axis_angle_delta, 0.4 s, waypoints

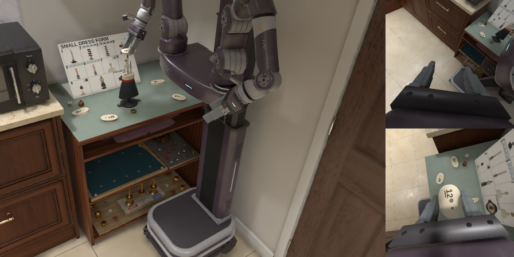R 136 -466 1121, 52 2 -85, 0 -100 -2, 52. L 252 331 1234, 42 -58 -70, -82 -58 -1, 69. Base. Camera 941 1085 1884, -52 -63 -58, -80 59 7

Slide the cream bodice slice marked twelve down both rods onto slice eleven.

right position: 0.4 -0.5 -1.0; rotation: -0.74 -0.48 -0.48 0.5; gripper: 4.3
left position: 0.0 0.0 0.0
base: 0.0 0.0 0.0
